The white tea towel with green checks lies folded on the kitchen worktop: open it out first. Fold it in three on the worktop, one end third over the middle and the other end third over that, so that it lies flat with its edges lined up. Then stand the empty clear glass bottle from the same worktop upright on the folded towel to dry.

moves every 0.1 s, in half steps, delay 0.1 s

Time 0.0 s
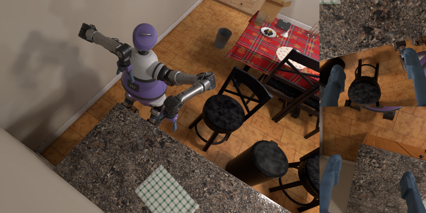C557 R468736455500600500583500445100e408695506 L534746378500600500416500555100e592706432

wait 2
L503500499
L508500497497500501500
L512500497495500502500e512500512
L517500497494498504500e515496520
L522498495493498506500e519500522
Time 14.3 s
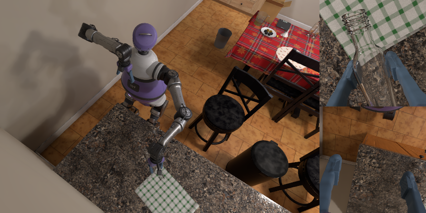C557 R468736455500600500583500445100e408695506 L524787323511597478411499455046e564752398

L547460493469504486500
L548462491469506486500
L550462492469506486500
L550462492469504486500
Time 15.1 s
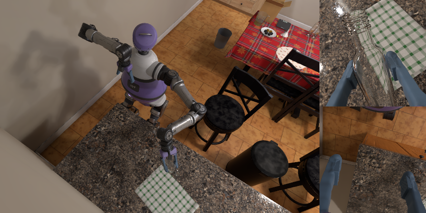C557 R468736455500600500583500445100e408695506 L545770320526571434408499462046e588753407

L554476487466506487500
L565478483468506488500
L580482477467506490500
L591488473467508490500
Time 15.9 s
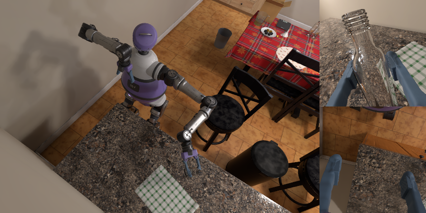C557 R468736455500600500583500445100e408695506 L578764309527524407404499472046e610757426

L586516470469508491500
L557536481481506494500
L526550492
L508534497
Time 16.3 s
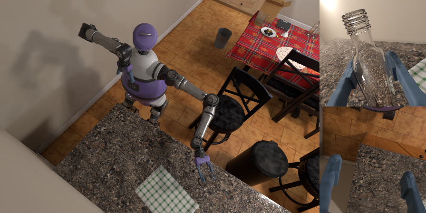C557 R468736455500600500583500445100e408695506 L596769303521502402402500479046e614757431

hold
hold
hold
L498498499498500499500
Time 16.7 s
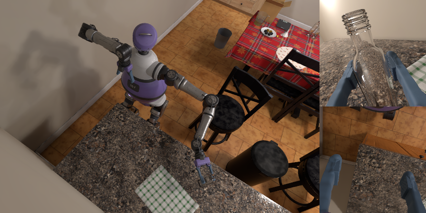C557 R468736455500600500583500445100e408695506 L597773303522502402402500478046e614758430

hold
L499504502
L501512503
L500516500
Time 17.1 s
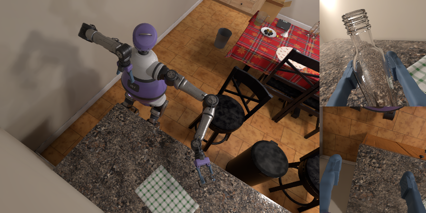C557 R468736455500600500583500445100e408695506 L597774303522501402402500478046e614758430

L500518500
L500514500
hold
hold
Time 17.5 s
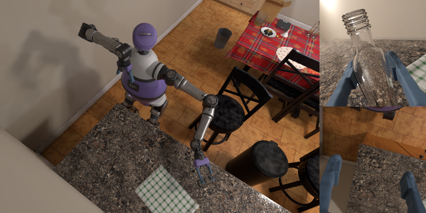C557 R468736455500600500583500445100e408695506 L597775303522500402402501478046e614758430

L500508500501500503510
L500504500501500503520
L500502500502500501500
L500498500501500498532
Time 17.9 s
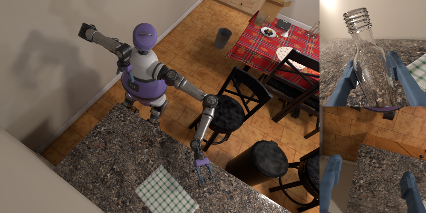C557 R468736455500600500583500445100e408695506 L597776303522501402402500478058e614758430

hold
L499500506499500502500
L494496532
L487490564
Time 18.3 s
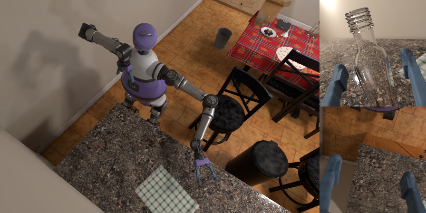C557 R468736455500600500583500445100e408695506 L596776304522501402402500478090e614758430

L481486577
L478488573501500498496
L474492558510504498500
L469496541518510495492
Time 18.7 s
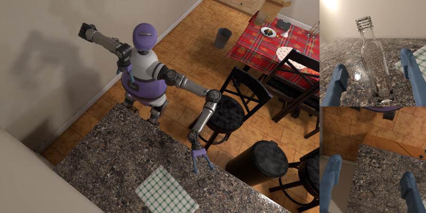C557 R468736455500600500583500445100e408695506 L592773319522501402402500478089e620755440

L464498528526514492500
L462498520531516490494
L460498515531516490500
L458498512531516490495
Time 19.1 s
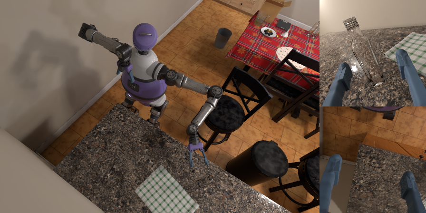C557 R468736455500600500583500445100e408695506 L585773326513518403401509488075e623752445

L458500512533516491500
L459502512533518491494
L459502512533518491500
L460502511533516491495
